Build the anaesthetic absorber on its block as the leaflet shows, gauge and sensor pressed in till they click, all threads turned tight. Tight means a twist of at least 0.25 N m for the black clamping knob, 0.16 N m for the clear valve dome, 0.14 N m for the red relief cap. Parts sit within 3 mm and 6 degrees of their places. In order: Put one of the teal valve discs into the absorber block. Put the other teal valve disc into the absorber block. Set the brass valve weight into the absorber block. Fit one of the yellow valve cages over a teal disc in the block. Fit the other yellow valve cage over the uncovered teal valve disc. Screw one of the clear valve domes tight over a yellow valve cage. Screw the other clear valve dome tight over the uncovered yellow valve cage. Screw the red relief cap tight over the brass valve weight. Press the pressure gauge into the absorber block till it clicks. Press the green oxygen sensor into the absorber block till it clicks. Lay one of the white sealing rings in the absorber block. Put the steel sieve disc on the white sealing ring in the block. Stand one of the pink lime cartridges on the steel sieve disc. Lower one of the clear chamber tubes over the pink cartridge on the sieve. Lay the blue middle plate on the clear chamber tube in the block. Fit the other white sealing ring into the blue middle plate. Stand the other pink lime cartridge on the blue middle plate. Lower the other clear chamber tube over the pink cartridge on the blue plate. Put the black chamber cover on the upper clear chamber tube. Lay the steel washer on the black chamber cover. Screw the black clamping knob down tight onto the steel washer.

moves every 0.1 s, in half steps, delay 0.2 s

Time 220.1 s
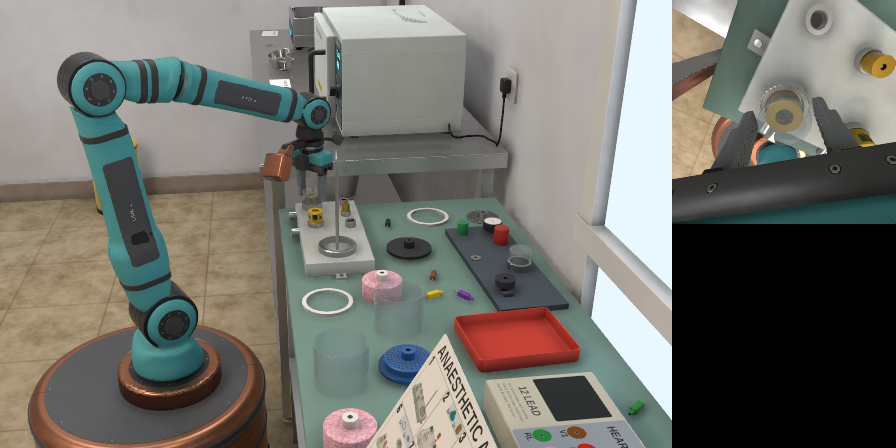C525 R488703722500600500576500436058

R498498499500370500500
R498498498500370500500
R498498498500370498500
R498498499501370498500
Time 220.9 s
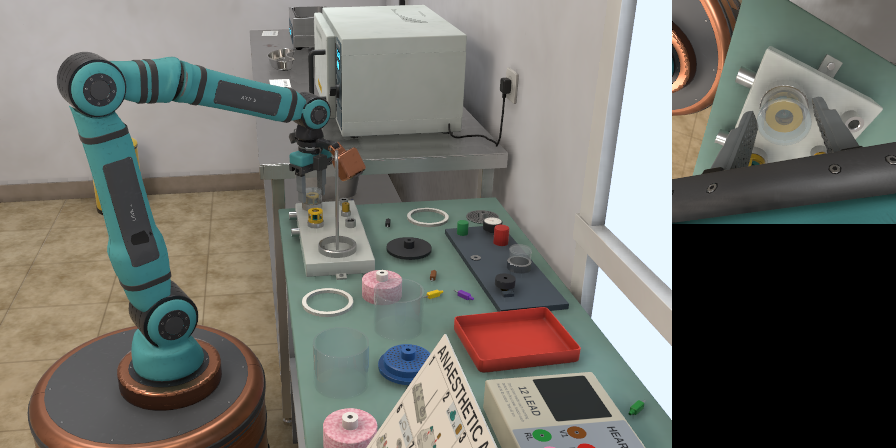C525 R488703722500600500561500579058

R498498501502370499500
R498498500502370500500
R498498500502370500500
R498498499500370500500
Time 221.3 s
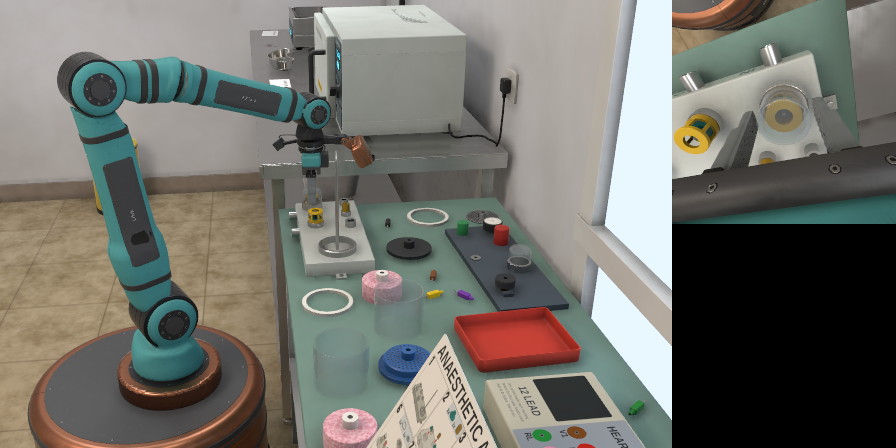C525 R488703722500600499485501599058

R498498499500370500500
R499498499500370500500
R499498498501370502500
R499498498501370502500
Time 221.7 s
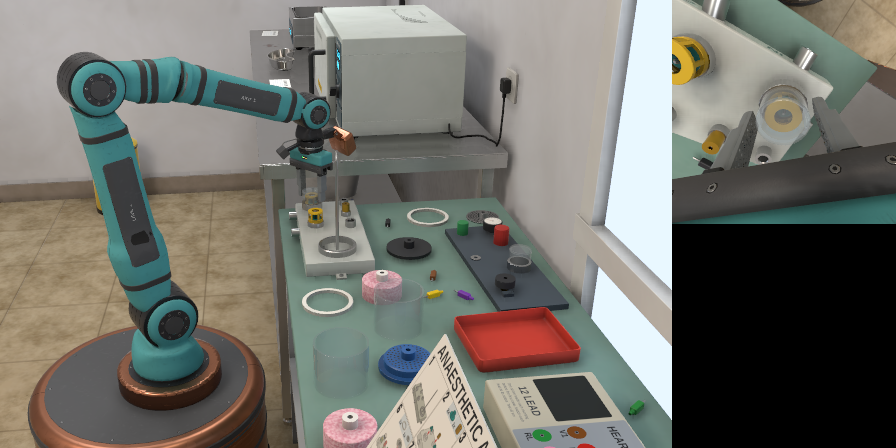C525 R488704722500600500424500565058

R500498500500370502500
R498498500500376500500
R498498500500414500500
hold
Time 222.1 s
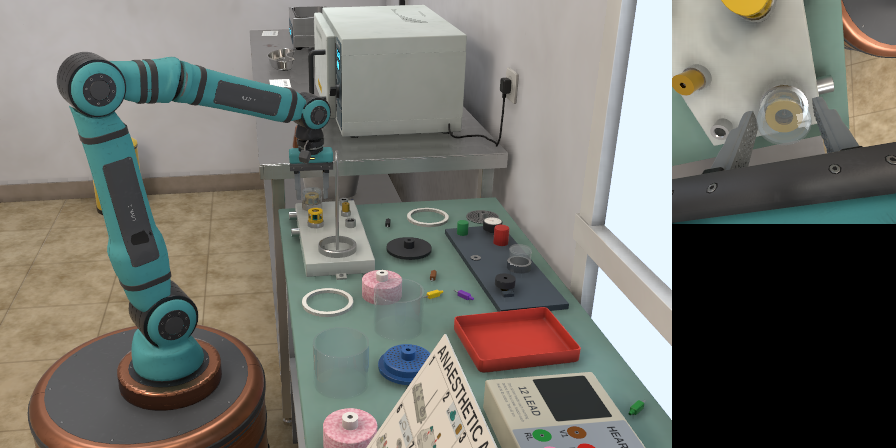C525 R488704722500600500402500480058

R498498499500488500500
hold
hold
R498496499500500500488
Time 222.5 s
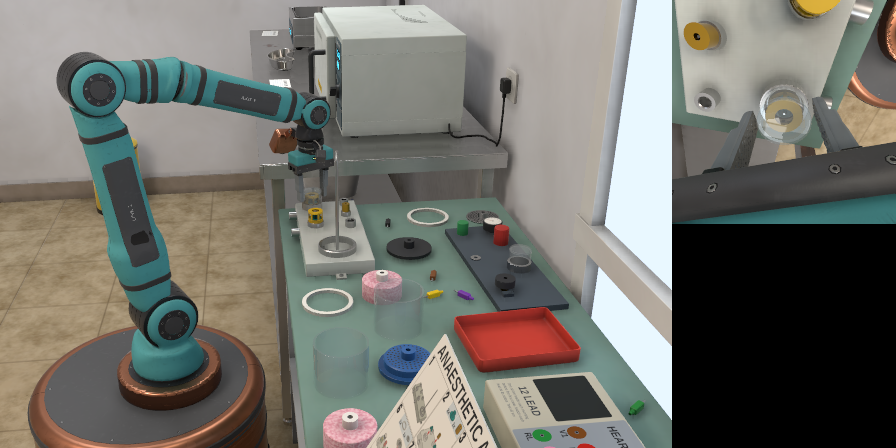C525 R488704722500600500416500445058

hold
hold
hold
R498498499500508500500
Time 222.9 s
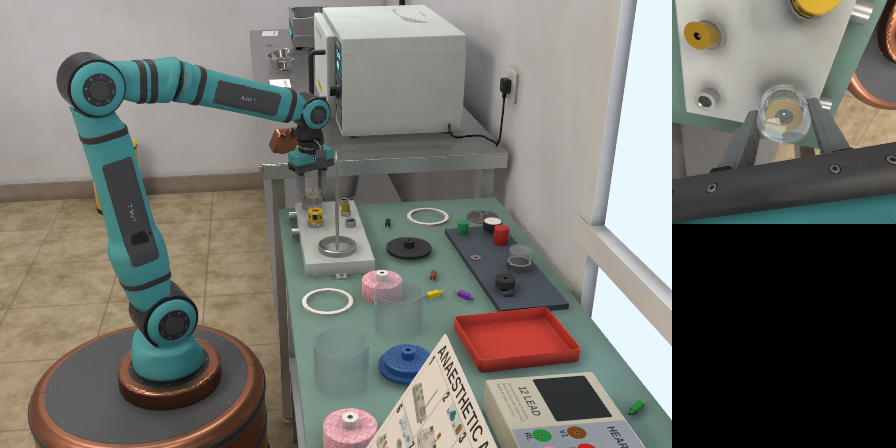C525 R488703722500600500417500445049

R498498499500546500500
R498498499500588500500
R498498499500618500500
R498498499500628500500
R498498500500630500500
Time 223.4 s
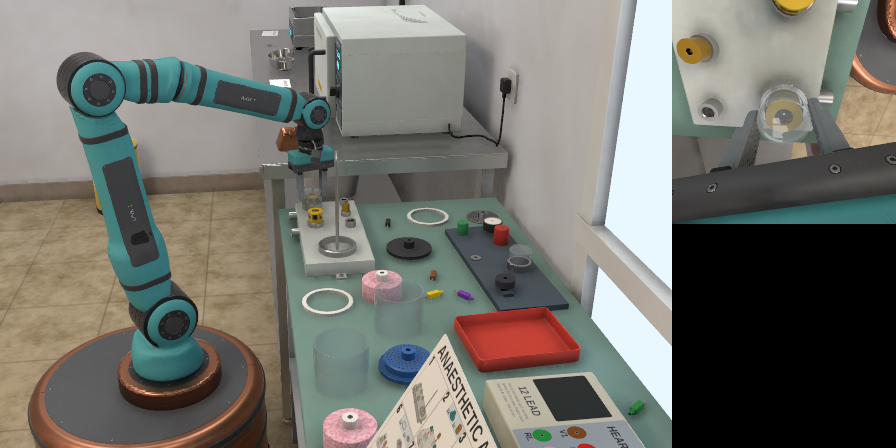C525 R488703722500600500406500466049

R498498500500630500500
R498498499500630500500
R497498499500630500500
R499498498500632500500
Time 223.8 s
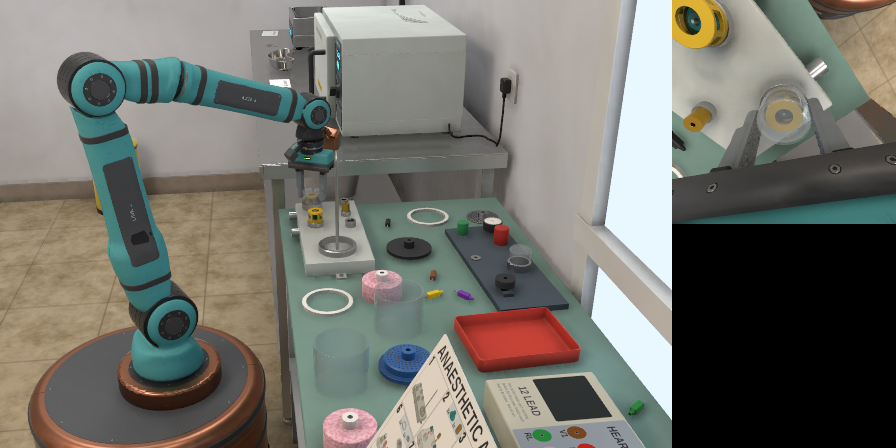C525 R488704722500600500410500544049

R498498499500632500500
R498498499500630500500
R498498499500630500500
R498498500500630500500
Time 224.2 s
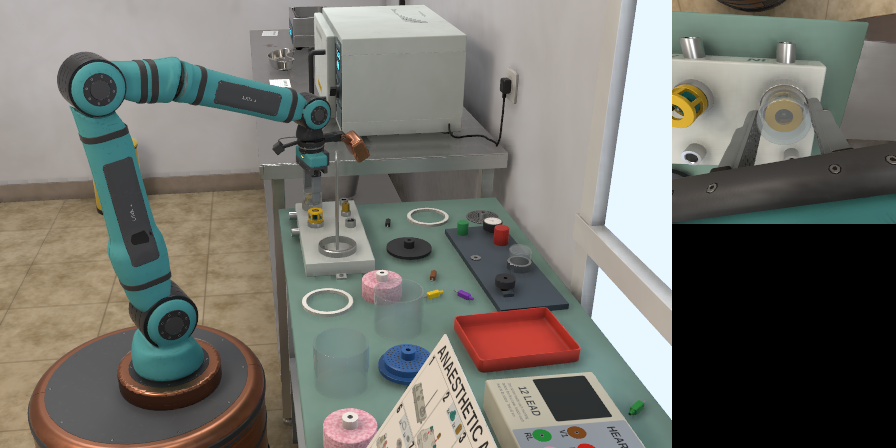C525 R488704722500600500470500595049

R498498500500630500500
R497498499500630500500
R497498499500630500500
R497498500500630500500
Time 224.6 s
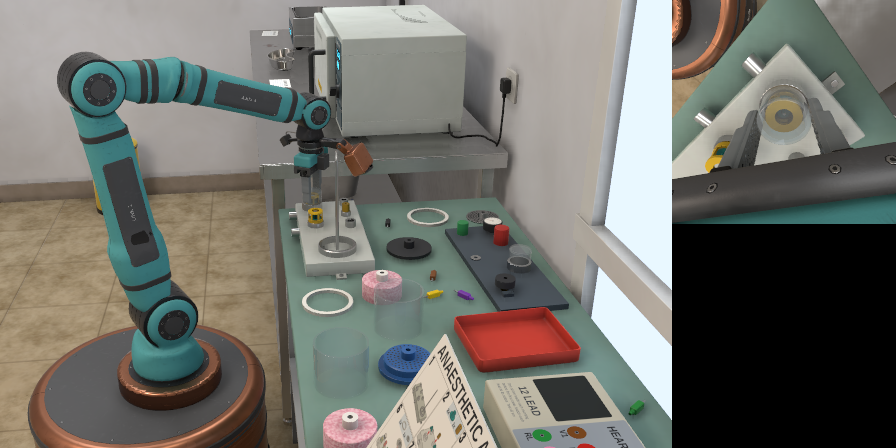C525 R488704722500600500548500588049

R497498500500630500500
R497498501500630500500
R498498499500630500500
R498498500500630500500
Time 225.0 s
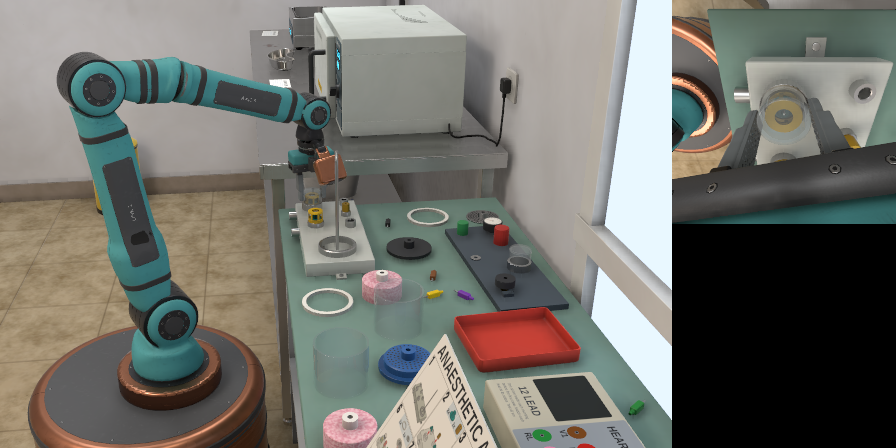C525 R488704722500600500597500526049

R498498500500624500500
R498498501500586500500
hold
R498498501500512500500
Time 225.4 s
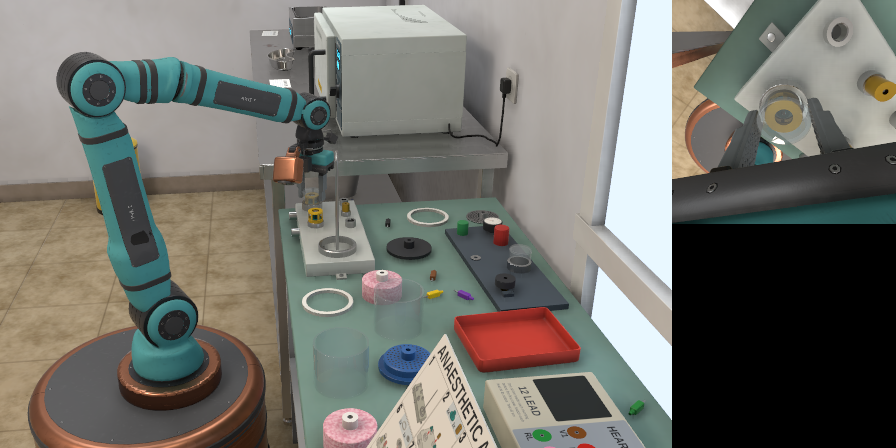C525 R488704722500600500586500449049

hold
hold
R497498500500498500510
hold
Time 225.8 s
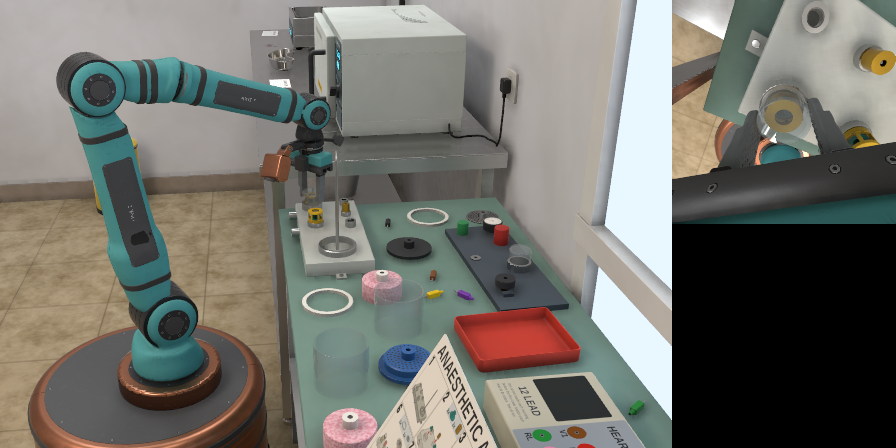C525 R488704722500600500574500433049

hold
hold
hold
hold
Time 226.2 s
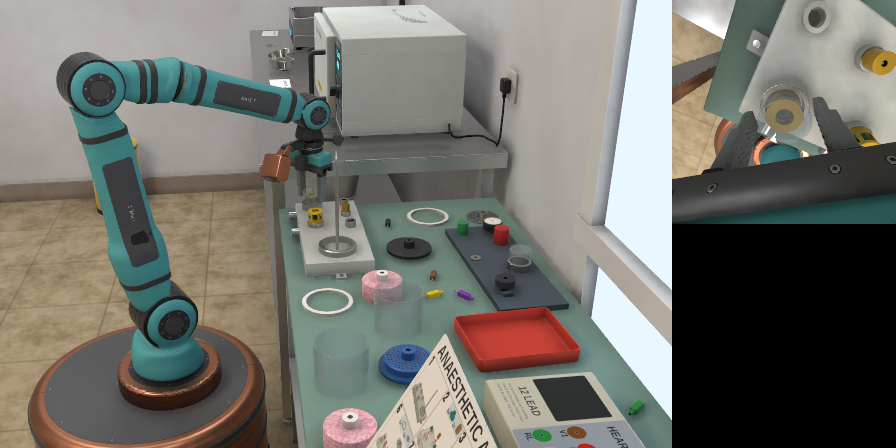C525 R488704722500600500575500433059

R500498500500494500500
R499498499500456500500
R499498498500412500500
R497498500500382500500
R497498499500372500500
R498498501499370498500
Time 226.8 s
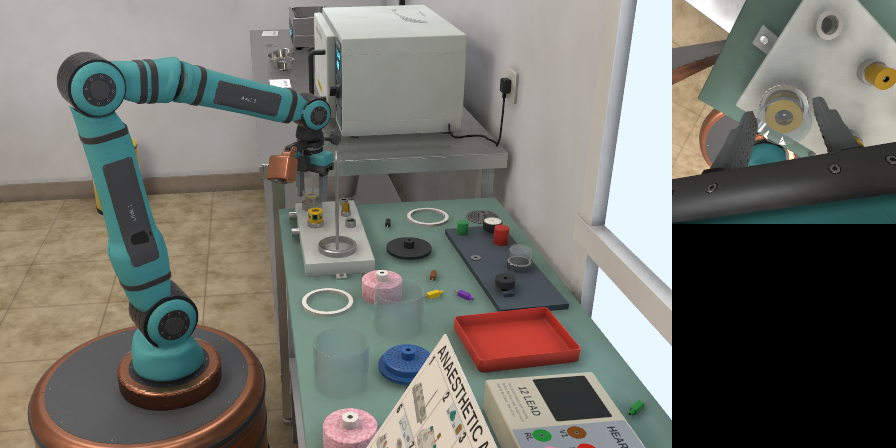C525 R488704722500600500584500445059

R498498498500370498500
R498498500500370498500
R498498499500370500500
R498498499500370500500
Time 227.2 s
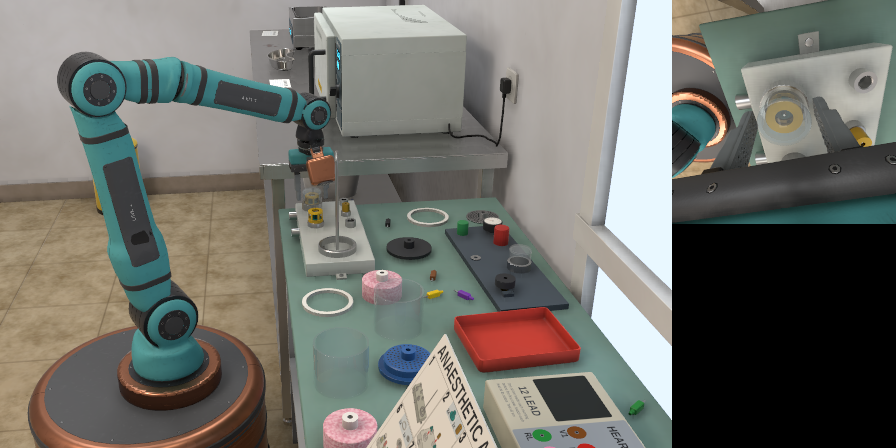C525 R488704722500600500595500530059

R498498499500370500500
R499498498502370499500
R499498498502370499500
R498496499502370499500
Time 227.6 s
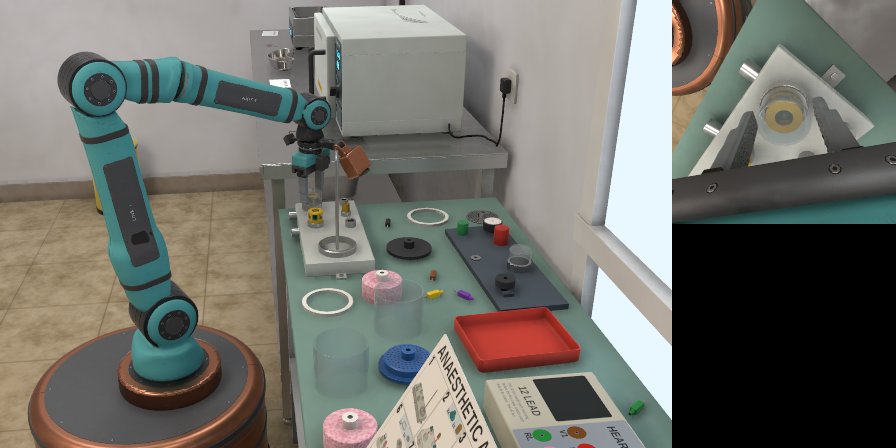C525 R488704722499600499544501590059

R498496500500370500500
R498498500500370500500
R500498500500370500500
R498498499502370501500
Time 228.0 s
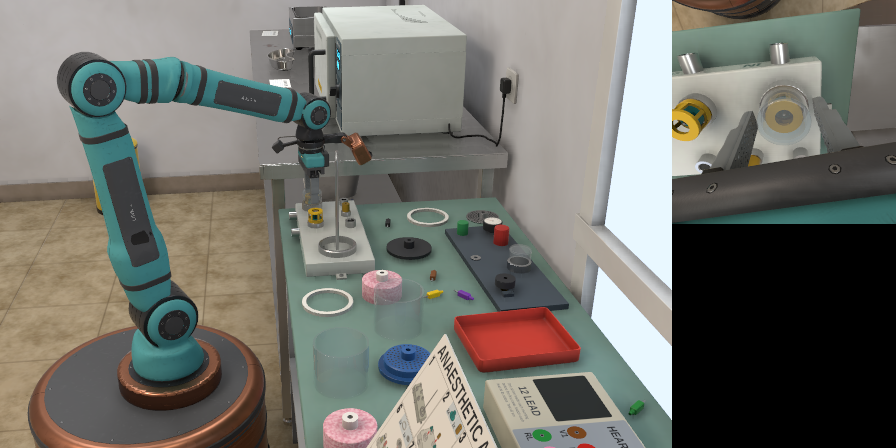C525 R488704722500600500465500594059

R499498499501370501500
R499498498501370502500
R499498498500370500500
R498498500500370500500
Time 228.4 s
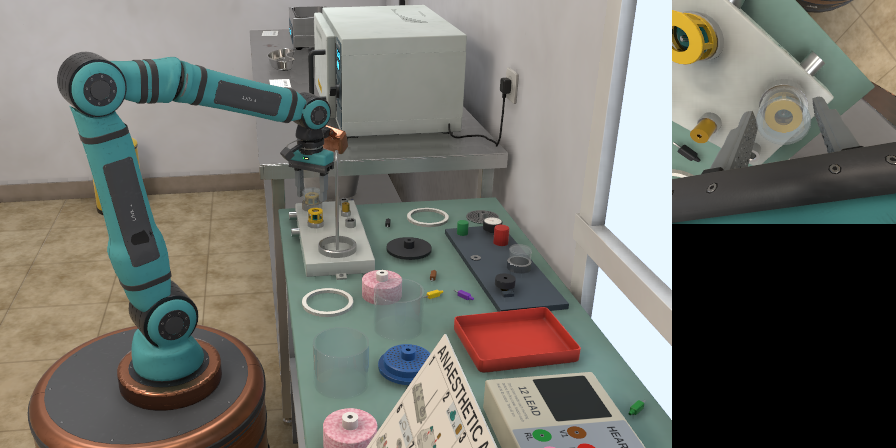C525 R488704722500600500408500540059

R498498500500376500500
R498498500500414500500
R498498499502456501500
hold
